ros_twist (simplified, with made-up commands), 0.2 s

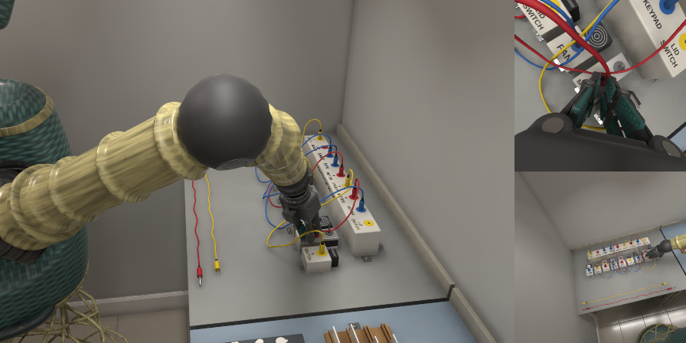R 706 -225 64, 37 14 -92, 41 -91 3, 11. Base. Camera 175 -1055 810, 36 78 -51, 91 -42 1

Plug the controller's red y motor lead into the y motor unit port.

twist: {linear: {x: 0.000, y: 0.002, z: 0.001}, angular: {x: 0.00, y: 0.00, z: 0.00}}
gripper: {position: 0.000}
cmd_vel: {linear: {x: 0.000, y: 0.000}, angular: {z: 0.00}}
